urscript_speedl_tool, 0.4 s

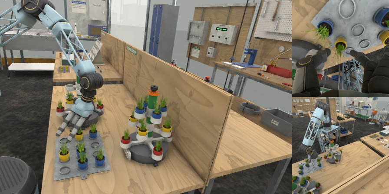R -298 562 888, -26 96 9, -29 0 -96, 59, tips 0 -42 176, 30 125 157, 0 40 178, -30 125 157. Camera 1408, 4 37 93, 99 -10 0

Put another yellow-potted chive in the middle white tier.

speedl(in_tool([0.009, 0.001, 0.031, 0.01, -0.01, 0.00]), a=5)
rq_move(155)
set_thumb([0.000, 0.000, 0.000])
set_index([0.000, 0.000, 0.000])
set_middle([0.000, 0.000, 0.000])
set_ring([0.000, 0.000, 0.000])
